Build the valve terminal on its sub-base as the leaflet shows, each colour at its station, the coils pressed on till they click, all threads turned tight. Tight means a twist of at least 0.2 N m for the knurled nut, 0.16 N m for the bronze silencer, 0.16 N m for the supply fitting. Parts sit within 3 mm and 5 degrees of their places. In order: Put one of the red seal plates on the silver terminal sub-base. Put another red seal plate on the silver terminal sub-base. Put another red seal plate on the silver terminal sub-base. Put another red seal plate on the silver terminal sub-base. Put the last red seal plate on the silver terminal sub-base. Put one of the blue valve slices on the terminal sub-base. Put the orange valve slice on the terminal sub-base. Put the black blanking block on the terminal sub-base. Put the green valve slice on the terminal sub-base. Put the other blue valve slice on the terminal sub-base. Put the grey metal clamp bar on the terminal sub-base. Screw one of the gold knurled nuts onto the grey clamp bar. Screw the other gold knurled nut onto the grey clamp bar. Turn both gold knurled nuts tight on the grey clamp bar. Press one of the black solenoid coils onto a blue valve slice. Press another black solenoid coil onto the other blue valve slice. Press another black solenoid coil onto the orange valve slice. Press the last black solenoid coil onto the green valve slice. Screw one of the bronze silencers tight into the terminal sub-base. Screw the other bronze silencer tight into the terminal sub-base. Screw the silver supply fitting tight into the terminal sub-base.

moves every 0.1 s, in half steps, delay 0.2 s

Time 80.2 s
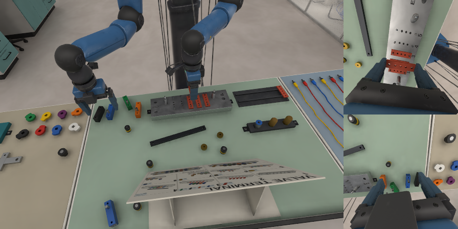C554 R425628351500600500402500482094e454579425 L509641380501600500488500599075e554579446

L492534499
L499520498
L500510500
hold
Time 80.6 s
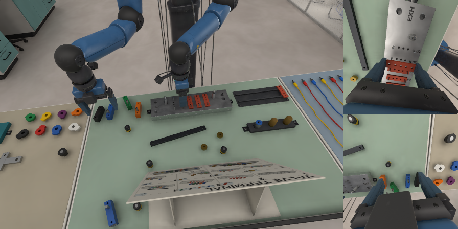C554 R425628351500600500402500482094e454579425 L501649379500600500489500599075e548576442

hold
L500500500
L500504500500502500500
L500508503
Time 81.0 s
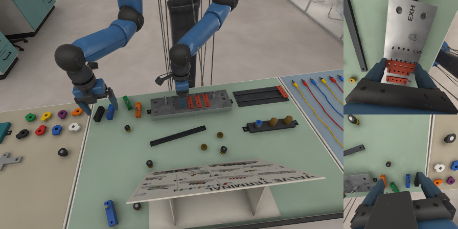C554 R425628351500600500402500482094e454579425 L501651379500600500489500599075e548576442

L500510503
L501510502
L500510500
L500510500
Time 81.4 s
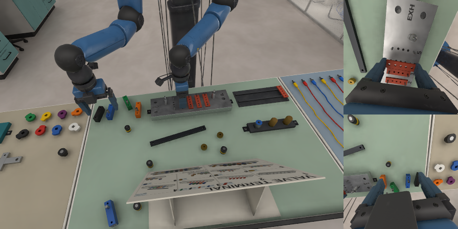C554 R425628351500600500402500482094e454579425 L500652379500600500490500599075e548576441

L500510500
L500510500
L500510500
L500510500
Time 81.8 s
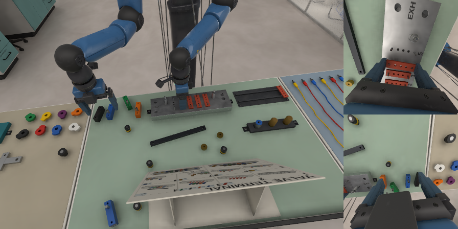C554 R425628351500600500402500482094e454579425 L500655379500600500490500599075e547575441

L500510500
L500508500
hold
hold
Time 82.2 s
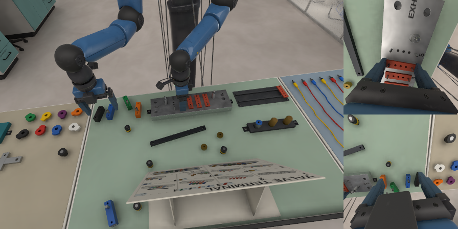C554 R425628351500600500402500482094e454579425 L501657379500600500490500599075e547575440

L500502500500500500513
hold
hold
hold
hold
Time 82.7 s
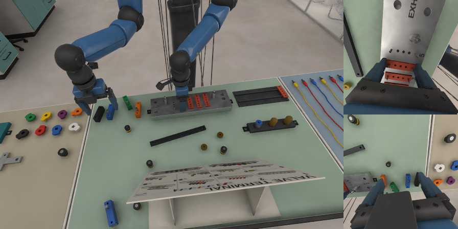C554 R425628351500600500402500482094e454579425 L500657379500600500490500599076e547575440

hold
L501496502
L507482503
L518468502500500500504
L552468505
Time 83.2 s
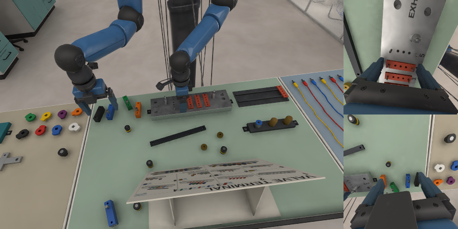C554 R425628351500600500402500482094e454579425 L501657379500600500490500599088e547575440

L587478512
L609490516500498500500
L618498515
L621502515
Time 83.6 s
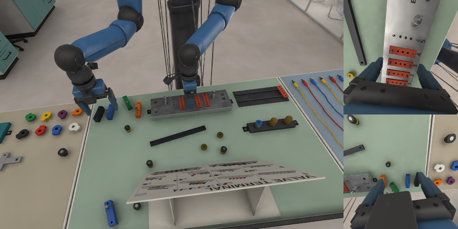C554 R425628351500600500402500482094e454579425 L511651381500600500490500599092e555579447

L622504517
L619504517
L619504517
L621504515500498497500
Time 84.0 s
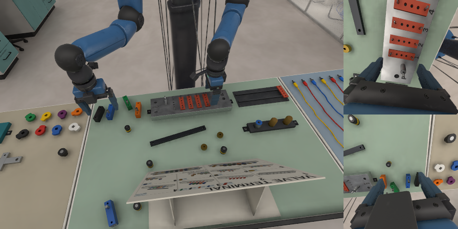C554 R425628351500600500402500482094e454579425 L538651384499600500489500599092e566583458

L622504517
L621504515
L621504515
L621502515499498498500
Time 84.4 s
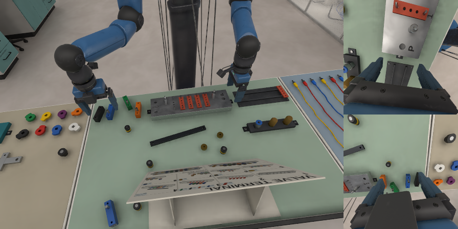C554 R425628351500600500402500482094e454579425 L564652387500600500488500599092e571584466

L621502515
L622504514
L621504515
L614504516
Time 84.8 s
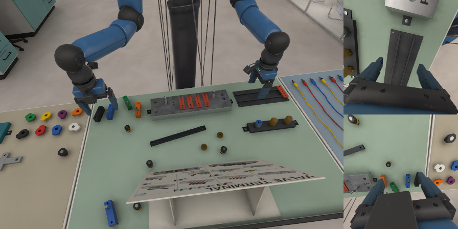C554 R425628351500600500402500482094e454579425 L590652390499600500487500599092e573585468

L602504514
L577508509
L549514507502498499500
L524516503
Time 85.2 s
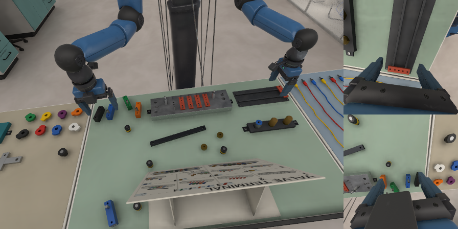C554 R425628351500600500402500482094e454579425 L614653393500600499487501599092e577584463

L507514500
hold
hold
hold
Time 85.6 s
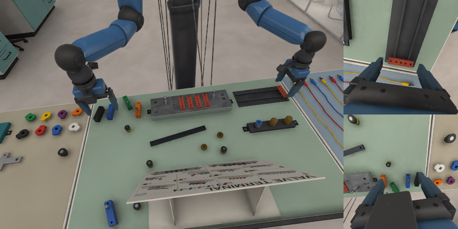C554 R425628351500600500402500482094e454579425 L621657394500600500486500599092e579584461

hold
L503506500
L506514501
L503518500
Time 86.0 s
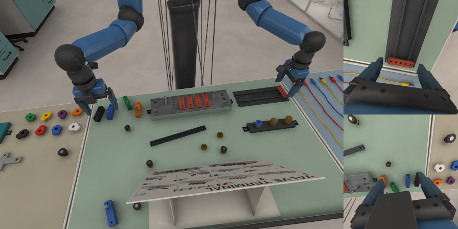C554 R425628351500600500402500482094e454579425 L621657394500600500486500599092e579584461

L501520502
L500518500
L500512500
L500506500
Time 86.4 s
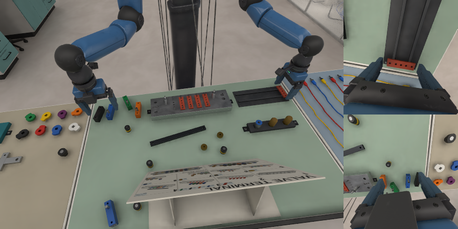C554 R425628351500600500402500482094e454579425 L621661394500600500486500599092e580583460

hold
hold
L500498500500502500472
hold
hold
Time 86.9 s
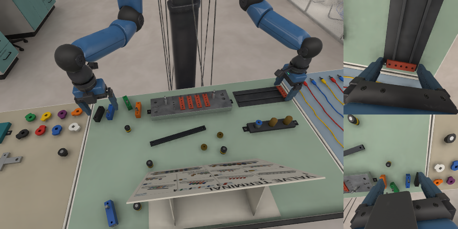C554 R425628351500600500402500482094e454579425 L622662394500600500487500599092e580583459

hold
hold
hold
hold
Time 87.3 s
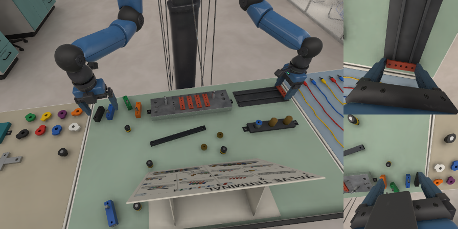C554 R425628351500600500402500482094e454579425 L622662394500600500487500599075e580583459

hold
L487486499
L468472496
L435470492
L404472489
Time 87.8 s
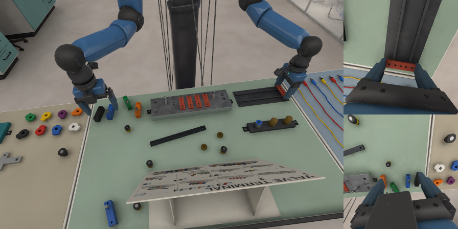C554 R425628351500600500402500482094e454579425 L620660394500600500487500599075e580583460

L386474487
L380474486
L379474485
L379474485
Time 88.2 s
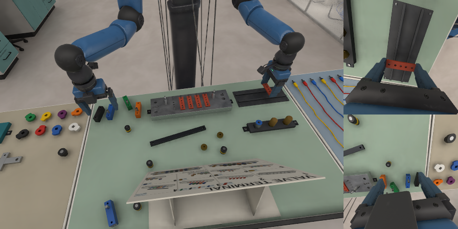C554 R425628351500600500402500482094e454579425 L598654391501600500487500599075e574584466

L381474483500502503500
L381474483
L381474483
L378474483
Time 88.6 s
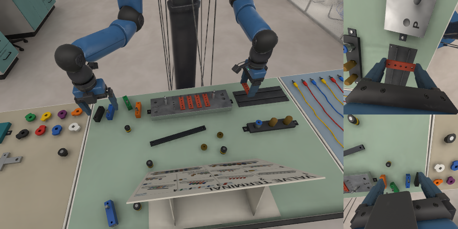C554 R425628351500600500402500482094e454579425 L572648388501600500488500599075e572585468

L378474483
L378472483
L379472485500502500500
L379474485
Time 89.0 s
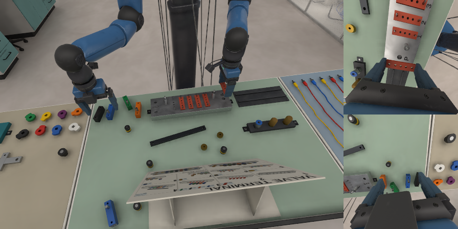C554 R425628351500600500402500482094e454579425 L545643385501600500488500599075e569584463

L379476485
L378480483
L377488481
L383502482500502503500
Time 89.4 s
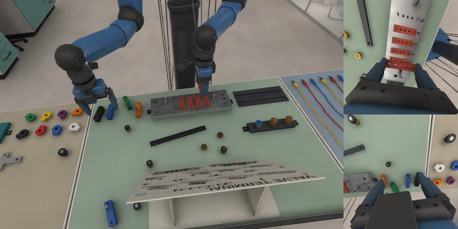C554 R425628351500600500402500482094e454579425 L519637382501600500489500599075e560582452

L400528487
L424550490
L457554494
L483548497
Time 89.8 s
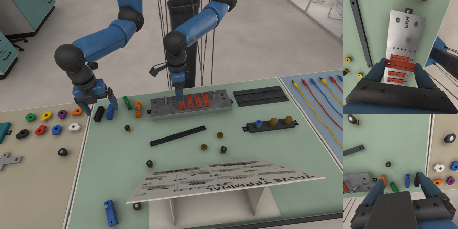C554 R425628351500600500402500482094e454579425 L495641379501600500490500600075e547575442

L497534500
L500520500
hold
L500502500
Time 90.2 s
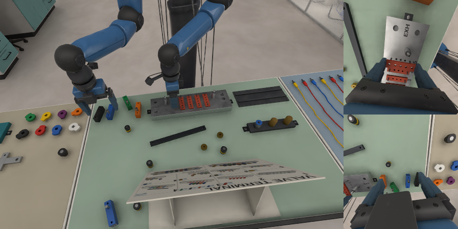C554 R425628351500600500402500482094e454579425 L491650379500600500490500599075e542572438

hold
hold
L500500500
L500504500
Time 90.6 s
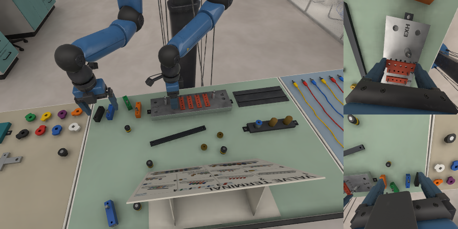C554 R425628351500600500402500482094e454579425 L491651379500600500490500599075e542572438

L500506500
L500508500
L499510498
L500512500
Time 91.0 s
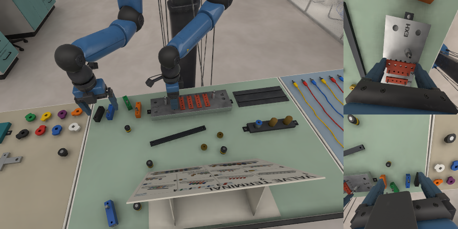C554 R425628351500600500402500482094e454579425 L491652378500600500490500599075e541572437

L500510500
L500510500
L500510500
L500510500
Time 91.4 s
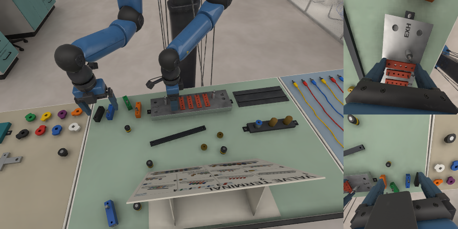C554 R425628351500600500402500482094e454579425 L491654378500600500490500599075e541571436

L500510500
L500510500
L500510500
hold
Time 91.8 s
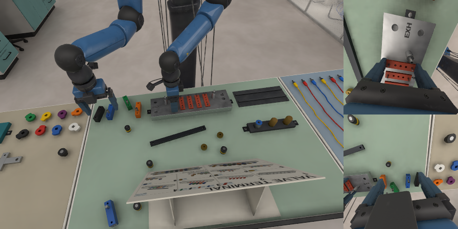C554 R425628351500600500402500482094e454579425 L491657378500600500490500599075e540570436

hold
L500502500500500500513
hold
hold
hold
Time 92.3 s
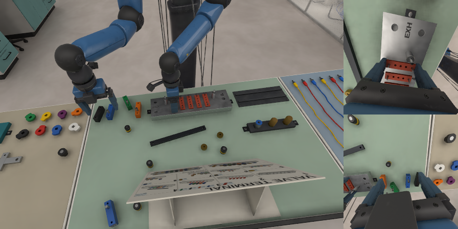C554 R425628351500600500402500482094e454579425 L491658378500600500490500599075e539570435

R498500501500498500500 L501500502
R495508513500484500500 L510488503
R490520527500466500500 L523476506
R483532541500440500500 L556476507
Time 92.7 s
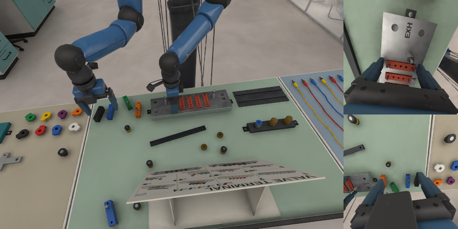C554 R425628351500600500402500481094e454579425 L491658378500600500490500600088e539570435

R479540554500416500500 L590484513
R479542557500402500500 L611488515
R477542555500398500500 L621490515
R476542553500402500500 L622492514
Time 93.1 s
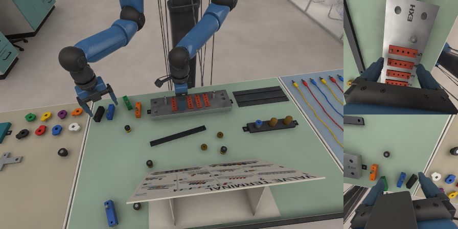C554 R421635360501600500419501441094e455582431 L503653380500600500490500599088e549576443

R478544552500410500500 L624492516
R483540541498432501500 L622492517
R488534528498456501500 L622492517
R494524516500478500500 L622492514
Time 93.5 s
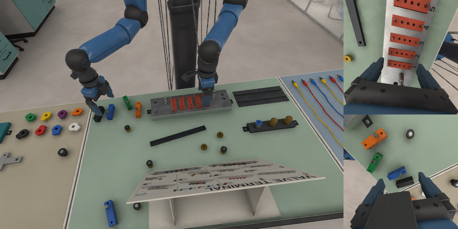C554 R416645371501600500479500402094e457583439 L529651383499600500490500599088e563582455

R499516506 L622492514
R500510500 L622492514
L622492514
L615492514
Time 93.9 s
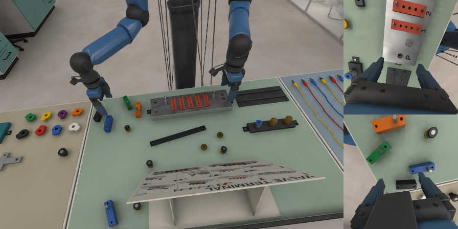C554 R415651376501600500500500400094e458584442 L556649386499600500490500599088e570584465

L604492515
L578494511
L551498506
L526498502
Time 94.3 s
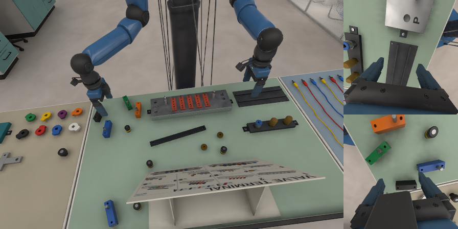C554 R415651375501600500500500400094e458584442 L581647389499600500490500599088e572585468

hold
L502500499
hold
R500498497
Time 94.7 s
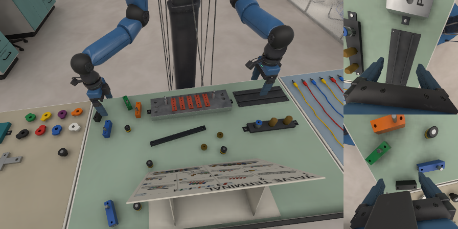C554 R415651375501600500500500400094e458584442 L588647390500600500490500599088e573585468

R502496479
R502492454501498502500
R503488424501496502500
R504486402500496500500
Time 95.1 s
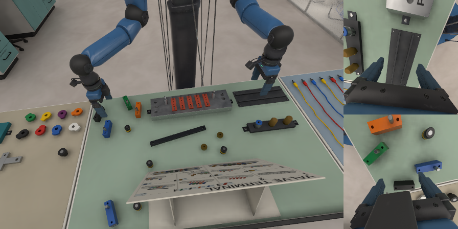C554 R415651372501600500500500400094e458583440 L588647390500600500490500599088e573585468

R506492411500496500500
R504500436
R503508469
R501512492497500500500
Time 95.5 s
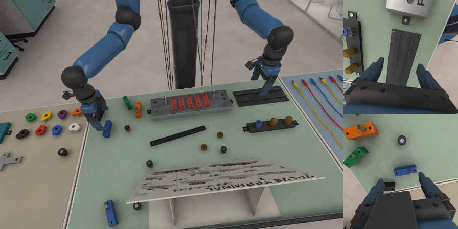C554 R416649353500600501503501400094e452579425 L588647389500600500490500600088e573585468

R501508502
hold
hold
hold
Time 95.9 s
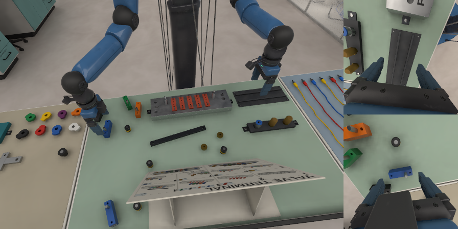C554 R416651351500600500503500400094e450578422 L588647390500600500490500599088e573585468

R500508500
R501518502500498500500
R500526503
R501532502
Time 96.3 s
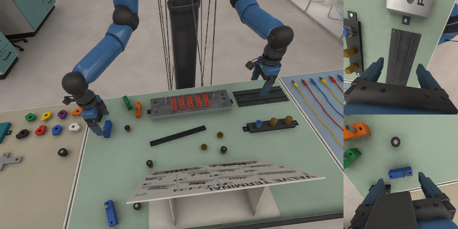C554 R416652351500600500504500400094e450578422 L588647389500600500490500599088e573585468

R501534502
R500530500
R500522500
R500516500
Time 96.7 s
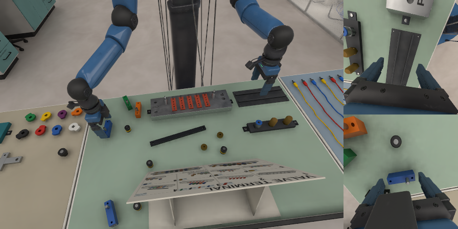C554 R416659351500600500504500400094e450577420 L588647390500600500490500599088e573585468

hold
hold
hold
R500500500500500500470
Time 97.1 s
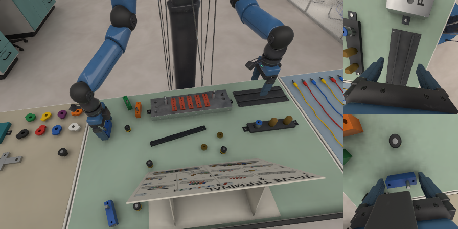C554 R416662351500600500504500400094e449576419 L588647389500600500490500599088e573585468

R500500500
hold
hold
hold
hold
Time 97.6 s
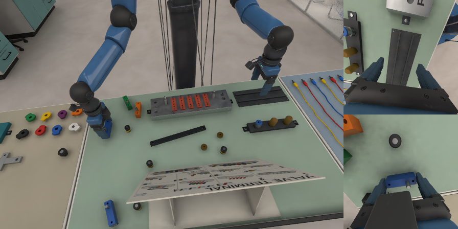C554 R416662351500600500504500400076e449576419 L588647390500600500490500599088e573585468

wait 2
R506480501
R517462500
R547454501
R580454503
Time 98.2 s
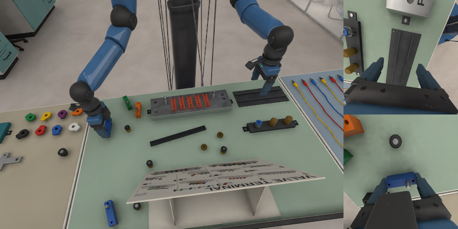C554 R416661351500600500504500400076e450577420 L588647389500600500490500599088e573585468

R603464504500498500500
R616478504
R620486504502498499500
R621490505
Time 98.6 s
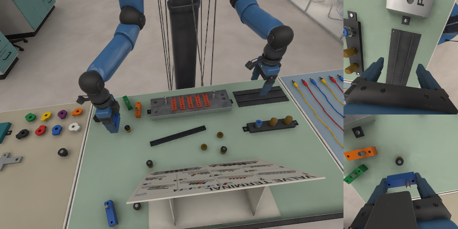C554 R432651351500600500505500400076e457580427 L588647390500600500490500599088e573585468

R619492509500498497500
R619492517499498498500
R619490524500498500500
R617492531
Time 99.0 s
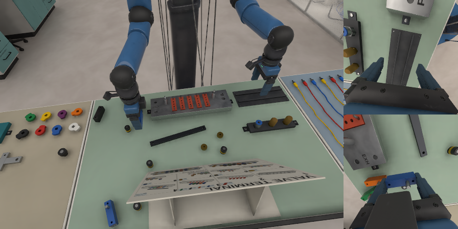C554 R458649353500600500506500400076e464582432 L588647389500600500490500599088e573585468

R616492536500498497500
R613492543500498497500
R610492550
R607492555500498500500
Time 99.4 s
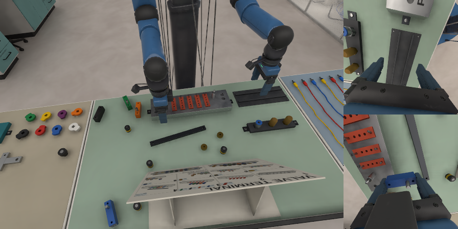C554 R484647359499600500508500400076e469583437 L588647390500600500490500599088e573585468

R605492559
R605490559500498497500
R598492556
R587496551502498499500
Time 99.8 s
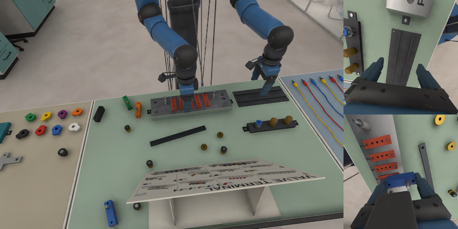C554 R508645370499600500509500400076e472584442 L588647390500600500490500599088e573585468

R565504537
R542510522
R520514511
R505514504
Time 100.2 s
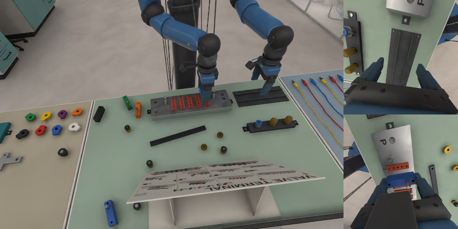C554 R526644381499600500510500401076e475584442 L588647390500600500490500599088e573585468

R500508500
hold
hold
hold
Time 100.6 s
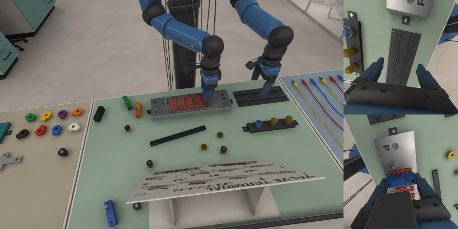C554 R529647382500600500510500401076e476583442 L588647389500600500490500599088e573585468

R501504502
R501508502
R500508500
R500508500
R500510500
